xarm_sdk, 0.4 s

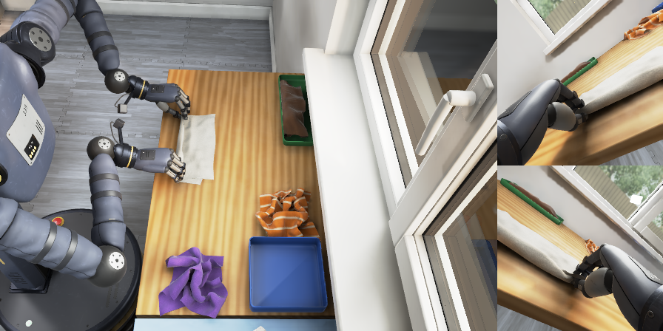R 430 87 783, 48 5 -87, 87 1 49, 0, tips 14 39 124, 21 55 126, 4 54 125, -12 54 122, -28 56 109. L 427 302 782, 49 -3 -87, -87 -1 -49, 0, tips 14 -39 124, 21 -53 126, 4 -52 125, -12 -54 122, -27 -54 109. Base. Camera 577 -668 1846, 4 59 -80, 100 0 5
right.set_servo_cartesian([429.7, 87.1, 782.6, 150.9, -2.0, 91.8])
right.set_gripper_position(3)
right.move_thumb(14.3, 39.3, 123.8)
right.move_index(21.0, 55.0, 125.9)
right.move_middle(4.0, 54.2, 125.0)
right.move_ring(-12.3, 54.3, 121.8)
right.move_little(-28.1, 55.7, 109.4)
left.set_servo_cartesian([427.5, 302.3, 782.1, -150.8, -2.0, -90.2])
left.set_gripper_position(0)
left.move_thumb(14.4, -39.1, 124.5)
left.move_index(21.0, -53.4, 125.6)
left.move_middle(3.8, -51.9, 124.9)
left.move_ring(-12.4, -53.7, 121.8)
left.move_little(-27.1, -53.7, 108.9)
base.move(0.0, 0.0, 0.0)

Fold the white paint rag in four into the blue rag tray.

right.set_servo_cartesian([430.8, 87.0, 783.5, 152.8, -1.8, 91.4])
right.set_gripper_position(174)
right.move_thumb(15.4, 28.9, 124.0)
right.move_index(21.1, 64.8, 125.3)
right.move_middle(4.2, 65.0, 125.4)
right.move_ring(-12.3, 65.2, 121.7)
right.move_little(-28.1, 66.8, 109.4)
left.set_servo_cartesian([427.4, 302.7, 783.3, -152.9, -1.7, -90.1])
left.set_gripper_position(169)
left.move_thumb(15.3, -29.3, 123.8)
left.move_index(20.9, -65.5, 124.8)
left.move_middle(4.0, -64.6, 124.9)
left.move_ring(-12.5, -65.4, 121.6)
left.move_little(-27.5, -66.6, 109.3)
